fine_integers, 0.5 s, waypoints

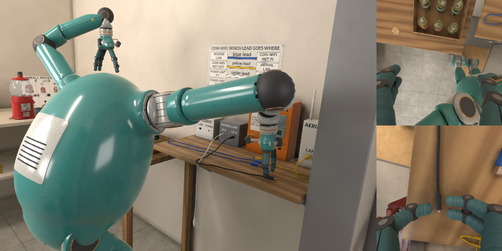R 366 -460 843, 5 -9 -99, 98 21 3, 20, tips 0 -19 130, 12 18 130, -12 18 130. L 276 333 1167, 0 0 -100, 0 -100 0, 126, tips 0 75 145, 12 -74 147, -12 -74 147. Base. Camera -534 -771 1209, 78 59 -22, 61 -79 4
36579,-45986,84274,19083,23681,-597,2022,0,-1900,12964,1151,1840,13035,-1151,1824,13042,27599,33320,116673,-31416,0,1,12610,0,7514,14545,1152,-7406,14654,-1151,-7406,14654,0,0,0

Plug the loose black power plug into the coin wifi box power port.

36491,-45914,82317,18919,23803,-486,1943,0,-1892,12965,1152,1899,13059,-1152,1881,13053,27581,33308,116656,-31416,3,0,12610,0,7514,14544,1152,-7407,14654,-1152,-7407,14654,-26,-29,-1
